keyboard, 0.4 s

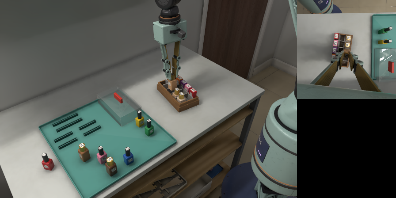R 94 682 997, 7 99 -12, -88 0 -47, 23. Base. Camera 827, -1 64 77, 100 2 0

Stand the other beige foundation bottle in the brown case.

> f7 w3 x9
